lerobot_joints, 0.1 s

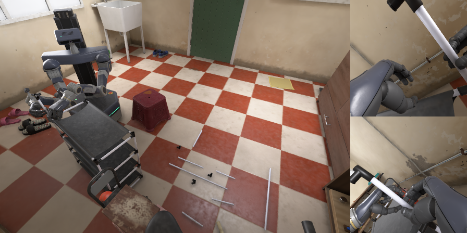R joints -12 42 42 103 41 -76 39, 604 -203 633, 49 87 -3, 87 -49 4, 6, tips 15 35 124, 23 58 125, 5 56 125, -10 43 56, -22 42 51. L joints -16 78 -15 47 33 -59 -14, 701 -138 617, 35 -33 -88, -63 60 -48, 32, tips 15 -23 124, 24 -70 125, 6 -70 125, -10 -40 66, -21 -39 59. Torso joints 26. Base. Camera 1729 303 1392, -70 26 -67, 34 94 1
{"right_j1.pos": -11.6, "right_j2.pos": 42.3, "right_j3.pos": 42.1, "right_j4.pos": 102.6, "right_j5.pos": 41.3, "right_j6.pos": -75.7, "right_j7.pos": 39.0, "right_grip.pos": 7, "right_thumb_x.pos": 15.4, "right_thumb_y.pos": 35.3, "right_thumb_z.pos": 124.1, "right_index_x.pos": 22.5, "right_index_y.pos": 57.5, "right_index_z.pos": 124.6, "right_middle_x.pos": 5.0, "right_middle_y.pos": 55.9, "right_middle_z.pos": 125.2, "right_ring_x.pos": -10.4, "right_ring_y.pos": 43.3, "right_ring_z.pos": 55.6, "right_little_x.pos": -21.9, "right_little_y.pos": 41.5, "right_little_z.pos": 50.6, "left_j1.pos": -16.4, "left_j2.pos": 78.0, "left_j3.pos": -14.5, "left_j4.pos": 47.0, "left_j5.pos": 32.6, "left_j6.pos": -59.2, "left_j7.pos": -14.1, "left_grip.pos": 34, "left_thumb_x.pos": 14.7, "left_thumb_y.pos": -23.0, "left_thumb_z.pos": 124.3, "left_index_x.pos": 24.0, "left_index_y.pos": -70.3, "left_index_z.pos": 125.4, "left_middle_x.pos": 6.1, "left_middle_y.pos": -70.4, "left_middle_z.pos": 125.2, "left_ring_x.pos": -9.8, "left_ring_y.pos": -40.3, "left_ring_z.pos": 66.1, "left_little_x.pos": -21.1, "left_little_y.pos": -38.8, "left_little_z.pos": 59.2, "t1.pos": 25.6, "forward.pos": 0.0, "left.pos": 0.0, "turn_left.pos": 0.0}

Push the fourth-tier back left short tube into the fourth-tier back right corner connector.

{"right_j1.pos": -11.8, "right_j2.pos": 41.8, "right_j3.pos": 42.3, "right_j4.pos": 102.6, "right_j5.pos": 41.6, "right_j6.pos": -75.4, "right_j7.pos": 38.7, "right_grip.pos": 0, "right_thumb_x.pos": 15.7, "right_thumb_y.pos": 56.6, "right_thumb_z.pos": 115.9, "right_index_x.pos": 21.2, "right_index_y.pos": 47.9, "right_index_z.pos": 120.7, "right_middle_x.pos": 5.3, "right_middle_y.pos": 44.1, "right_middle_z.pos": 119.2, "right_ring_x.pos": -10.6, "right_ring_y.pos": 42.9, "right_ring_z.pos": 55.7, "right_little_x.pos": -21.4, "right_little_y.pos": 41.3, "right_little_z.pos": 51.0, "left_j1.pos": -16.4, "left_j2.pos": 78.0, "left_j3.pos": -14.5, "left_j4.pos": 47.0, "left_j5.pos": 32.6, "left_j6.pos": -59.2, "left_j7.pos": -14.1, "left_grip.pos": 34, "left_thumb_x.pos": 14.6, "left_thumb_y.pos": -23.1, "left_thumb_z.pos": 124.3, "left_index_x.pos": 24.0, "left_index_y.pos": -70.8, "left_index_z.pos": 125.5, "left_middle_x.pos": 6.0, "left_middle_y.pos": -70.4, "left_middle_z.pos": 125.2, "left_ring_x.pos": -9.8, "left_ring_y.pos": -40.3, "left_ring_z.pos": 66.3, "left_little_x.pos": -20.8, "left_little_y.pos": -38.8, "left_little_z.pos": 59.2, "t1.pos": 25.5, "forward.pos": 0.1, "left.pos": 0.0, "turn_left.pos": 0.0}
